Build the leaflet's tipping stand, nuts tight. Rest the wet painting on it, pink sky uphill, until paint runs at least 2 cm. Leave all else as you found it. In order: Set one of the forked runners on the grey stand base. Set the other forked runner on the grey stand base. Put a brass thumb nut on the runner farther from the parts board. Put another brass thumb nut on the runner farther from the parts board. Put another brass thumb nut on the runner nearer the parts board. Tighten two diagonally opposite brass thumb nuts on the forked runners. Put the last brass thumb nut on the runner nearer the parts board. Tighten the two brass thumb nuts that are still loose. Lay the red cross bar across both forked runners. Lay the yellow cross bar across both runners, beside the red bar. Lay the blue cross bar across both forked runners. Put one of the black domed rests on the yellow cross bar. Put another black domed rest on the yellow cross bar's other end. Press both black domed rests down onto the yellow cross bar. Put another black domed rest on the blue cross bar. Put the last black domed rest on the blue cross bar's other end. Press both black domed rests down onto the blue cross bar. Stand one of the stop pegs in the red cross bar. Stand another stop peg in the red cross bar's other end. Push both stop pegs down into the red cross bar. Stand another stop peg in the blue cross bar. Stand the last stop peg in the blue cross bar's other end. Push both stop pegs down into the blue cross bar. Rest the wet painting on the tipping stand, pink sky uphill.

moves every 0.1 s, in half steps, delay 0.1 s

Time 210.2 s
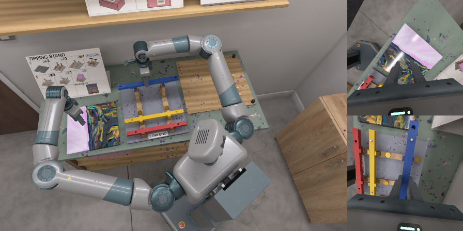C562 R464762440500600500478500598023e549698450 L378764378500600500414500551037e389706294

R507498500
hold
hold
R504498501
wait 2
R503506500
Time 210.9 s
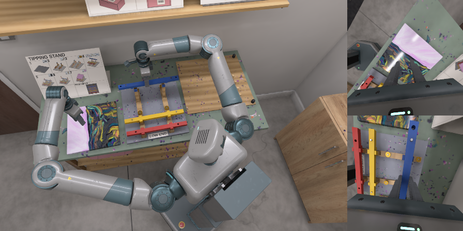C562 R464763441500600500478500598023e549698450 L378764378500600500414500551037e389706294

R504512498500502500500
R504518498
R503518500
R503512500
hold
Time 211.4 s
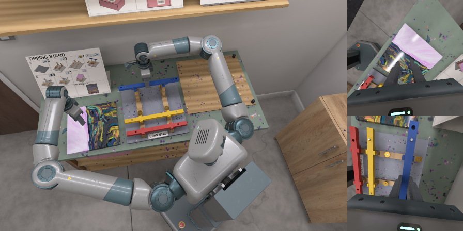C562 R464766441500600499479501598023e549699451 L378764378500600500414500551037e389706294

R503500500
R502500501
R500500500
R501500498
hold
R504500498
